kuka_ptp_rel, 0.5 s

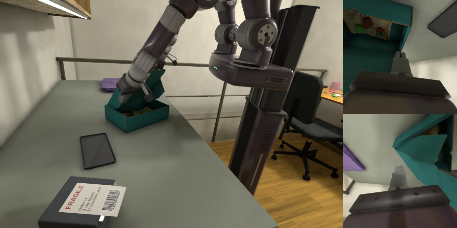R joints -23 19 41 99 -96 10 92, 457 -61 188, 40 -2 -92, -39 90 -19, 0. L joints 12 21 76 53 80 32 -126, 534 169 145, 46 -43 -78, 68 74 -1, 2. Torso joints 795. Base. Camera 347 888 413, -3 -92 -40, -100 -1 9

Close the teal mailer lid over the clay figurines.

R: PTP_REL {A1 5.08, A2 36.52, A3 -38.56, A4 2.48, A5 10.76, A6 -6.22, A7 -27.43}
L: PTP_REL {A1 0.04, A2 -0.43, A3 0.33, A4 0.17, A5 0.20, A6 0.01, A7 -0.27}
L: GRIP(0.0)
